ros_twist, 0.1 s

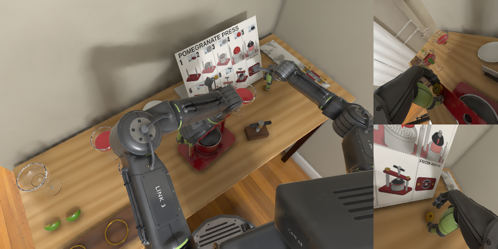R 658 -391 52, 1 1 -100, 85 -52 0, 46, tips 15 16 124, 23 77 125, 6 78 126, -10 40 66, -21 39 59. L 441 68 188, 0 -1 -100, -3 -100 1, 33, tips 15 -23 125, 24 -71 126, 7 -71 126, -10 -40 66, -21 -39 60. Base. Camera 96 190 915, 48 -15 -87, -33 -94 -2

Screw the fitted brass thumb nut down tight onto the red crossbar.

right_twist: {linear: {x: 0.000, y: 0.000, z: 0.000}, angular: {x: 0.00, y: 0.00, z: 0.00}}
right_gripper: {position: 0.046}
right_thumb: {thumb_x: 0.000, thumb_y: 0.000, thumb_z: 0.000}
right_index: {index_x: 0.000, index_y: 0.000, index_z: 0.000}
right_middle: {middle_x: 0.000, middle_y: 0.000, middle_z: 0.000}
right_ring: {ring_x: 0.000, ring_y: 0.000, ring_z: 0.000}
right_little: {little_x: 0.000, little_y: 0.000, little_z: 0.000}
left_twist: {linear: {x: 0.003, y: 0.003, z: 0.000}, angular: {x: 0.00, y: 0.00, z: 0.00}}
left_gripper: {position: 0.023}
left_thumb: {thumb_x: 0.000, thumb_y: 0.000, thumb_z: 0.000}
left_index: {index_x: 0.000, index_y: 0.027, index_z: 0.000}
left_middle: {middle_x: 0.000, middle_y: 0.027, middle_z: 0.000}
left_ring: {ring_x: 0.000, ring_y: 0.000, ring_z: 0.000}
left_little: {little_x: 0.000, little_y: 0.000, little_z: 0.000}
cmd_vel: {linear: {x: 0.000, y: 0.000}, angular: {z: 0.00}}
